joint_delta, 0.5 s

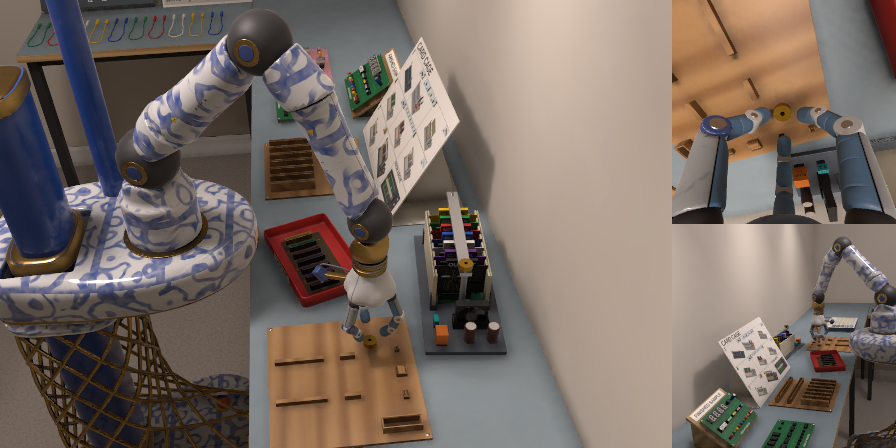R joints 21 39 -7 115 9 27 -74, 430 -186 47, 0 0 -100, 77 64 0, 36, tips 0 -26 147, 22 13 147, -23 13 146. Torso joints 577. Base. Camera 321 -1063 1003, 5 78 -63, 100 -9 -3

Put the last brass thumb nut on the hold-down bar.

R506524506493503483498499t500502500i499500500m501500500 B500500500
